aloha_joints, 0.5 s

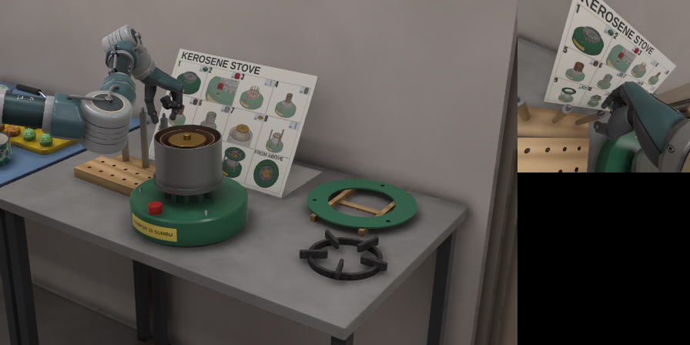R joints 71 48 -63 93 46 -84 60, 644 -240 161, 0 1 -100, 93 -36 0, 17, tips 15 24 125, 15 70 125, 6 43 74, -10 40 66, -21 39 59. Torso joints 618. Base. Camera -745 -1508 840, 75 53 -40, 58 -81 1
[1.234, 0.836, -1.093, 1.626, 0.795, -1.474, 1.041, 0.18, 0.015, 0.024, 0.125, 0.015, 0.070, 0.125, 0.006, 0.043, 0.074, -0.010, 0.040, 0.066, -0.021, 0.039, 0.059, 0.618, 0.000, 0.000, 0.000]

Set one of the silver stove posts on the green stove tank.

[1.219, 0.834, -1.091, 1.627, 0.783, -1.465, 1.046, 0.12, 0.015, 0.029, 0.125, 0.015, 0.066, 0.125, 0.006, 0.043, 0.074, -0.010, 0.040, 0.066, -0.021, 0.040, 0.059, 0.618, 0.000, 0.000, 0.000]
